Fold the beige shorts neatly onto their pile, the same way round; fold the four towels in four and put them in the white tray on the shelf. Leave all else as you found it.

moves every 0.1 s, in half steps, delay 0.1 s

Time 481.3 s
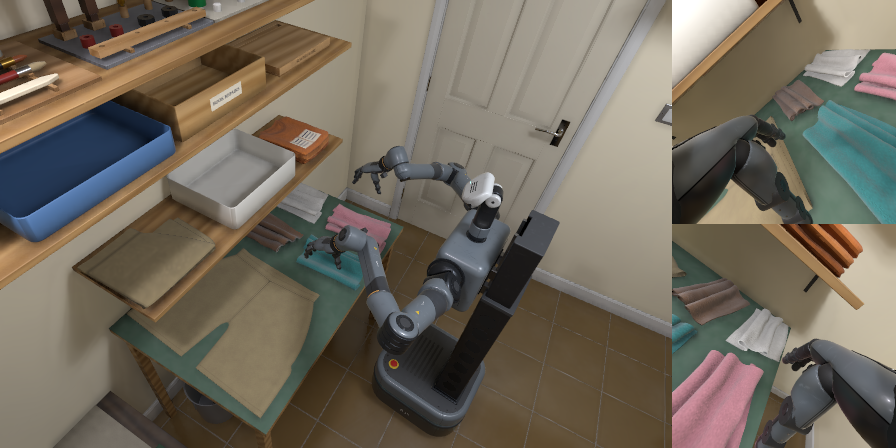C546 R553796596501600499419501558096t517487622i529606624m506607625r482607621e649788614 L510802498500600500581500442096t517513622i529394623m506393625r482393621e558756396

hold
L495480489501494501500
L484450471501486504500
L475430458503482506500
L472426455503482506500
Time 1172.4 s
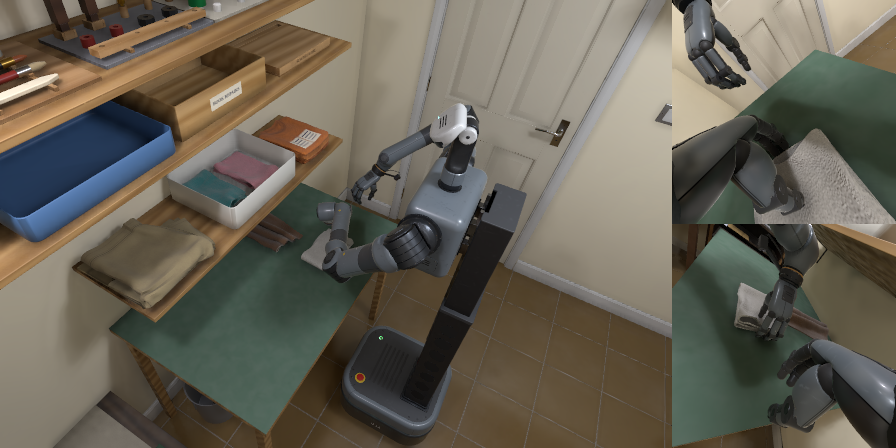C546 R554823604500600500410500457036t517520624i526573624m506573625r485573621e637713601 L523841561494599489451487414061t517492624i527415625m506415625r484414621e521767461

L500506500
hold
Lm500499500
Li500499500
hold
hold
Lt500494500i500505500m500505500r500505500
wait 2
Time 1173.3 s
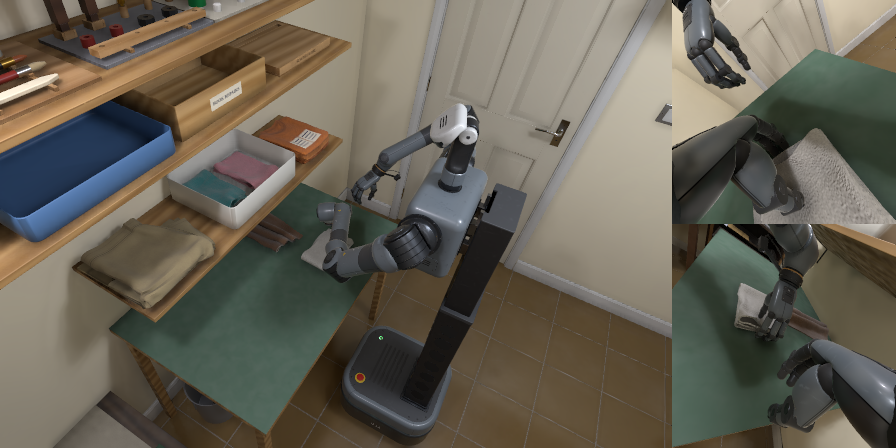C546 R554823604500600500410500457036t517520624i526573624m506573625r485573621e637713601 L523841561494599489451487414060t517492623i527415625m506415625r484415621e521767462

Lt500499500i500505500m500505500r500505500
Li500505500m500505500r500505500
Li500505500m500505500r500505500
Li500505500m500505500r500505500
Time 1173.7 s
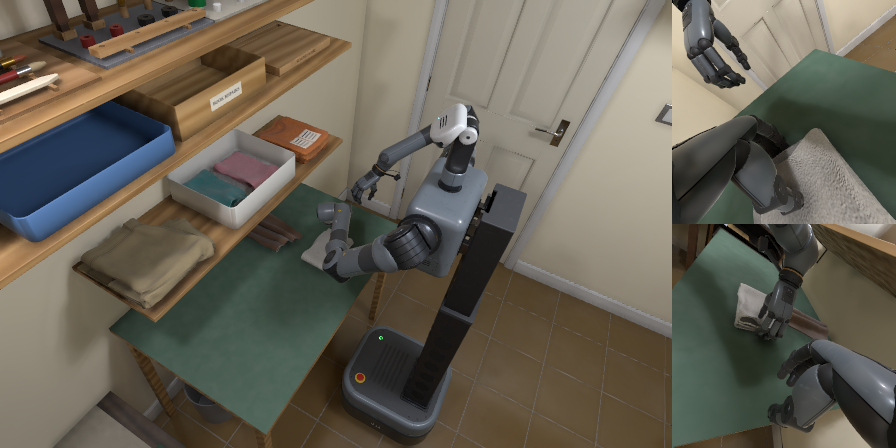C546 R554823604500600500410500457036t517520624i526573624m506573625r485573621e637713601 L523842561494599489451487414054t516492623i527421625m506422625r485422621e521767462

Li500505500m500505500r500505500
L499504499i500505500m500505500r500505500
Li500505500m500505500r500505500
L499506499i500505500m500505500r500505500
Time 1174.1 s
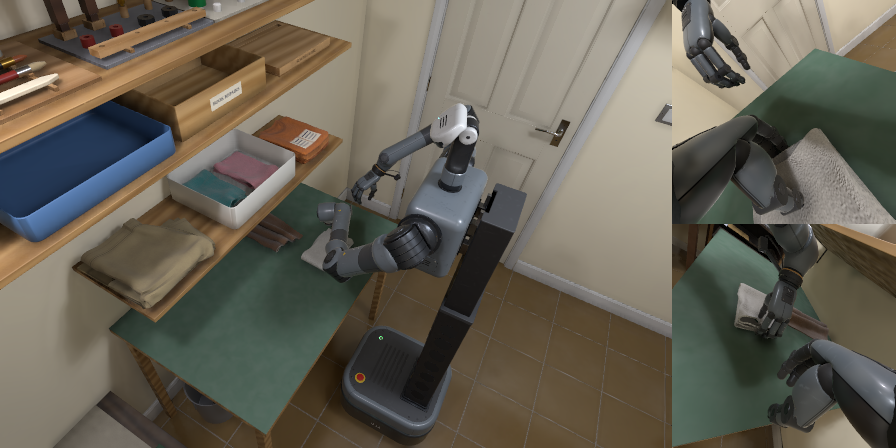C546 R554823604500600500410500457036t517520624i526573624m506573625r485573621e637713601 L523842561493599489451487414048t516492623i526426625m506428625r485427621e521767462

Li500505500m500505500r500505500
L500504500i500505500m500505500r500505500
R500500500 Li500505500m500505500r500505500
Li500505500m500505500r500505500
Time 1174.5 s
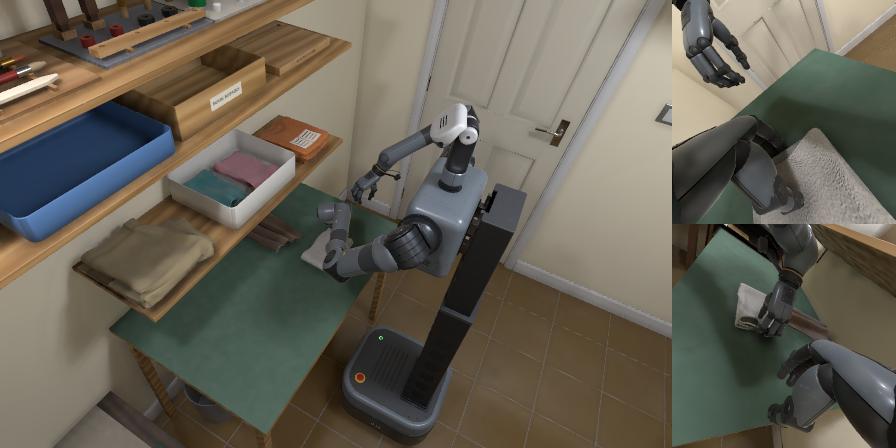C546 R554823604500600500410500457036t517520624i526573624m506573625r485573621e637713601 L523842561493599489451487414042t516492623i525432625m506434625r486433621e521767462

L499506499i500505500m500505500r500505500
Li499505500m500505500r500506500
Li499506500m500506500r501506500
Li499506500m500506500r501506500
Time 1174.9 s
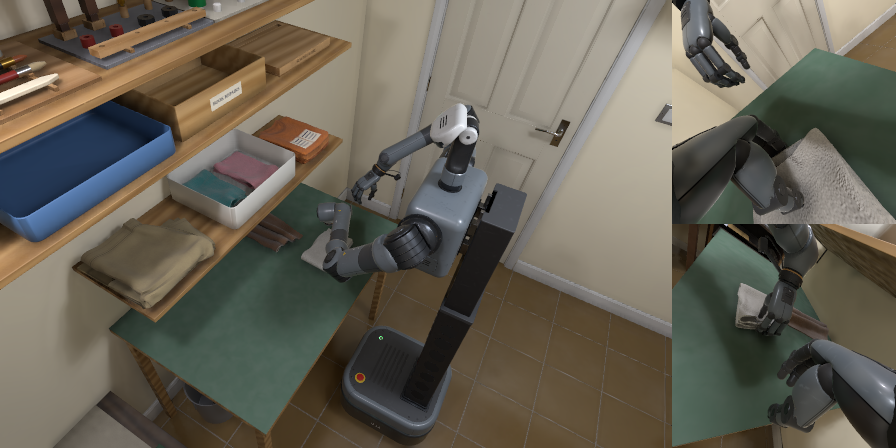C546 R555823604500600500410500457036t517520624i526573624m506573625r485573621e637713601 L523842561493599489451487414037t516492623i525438625m506440625r486439621e521767462

Li499506499m500506499r501506500
Li499507499m500506499r501506500
Li499506500m500506500r501506499
Lr501506499
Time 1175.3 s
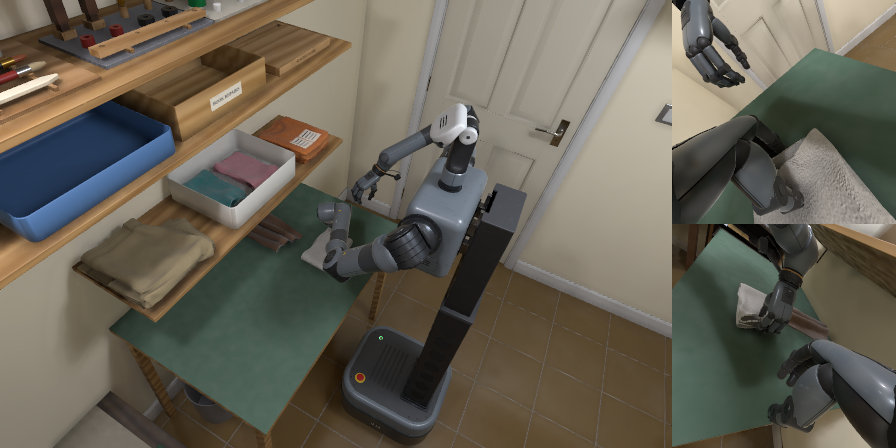C546 R555823604500600500410500457036t517520624i526573624m506573625r485573621e637713601 L523842561493599489451487414030t516492623i524444625m506447624r487447622e521767462

Li499506499m500505500
Lt501485500m500502499
Lt502472497i499512496m500506497
Lt503459491i499517492m500509495
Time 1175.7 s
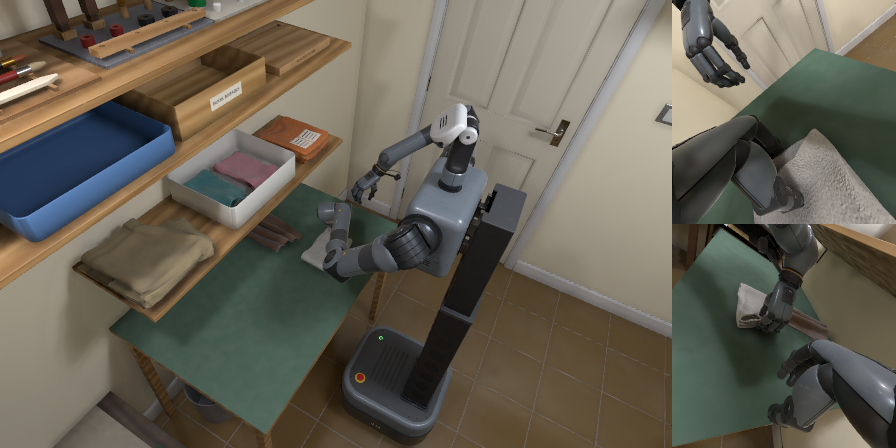C546 R555823604500600500410500457036t517520624i526573624m506573625r485573621e637713601 L523842561493599489451487414024t517491623i524450624m506452625r487452621e521767462

Lt503457488i499518491m500510495
Lt504461488i499515492
L504504504t504462488
hold
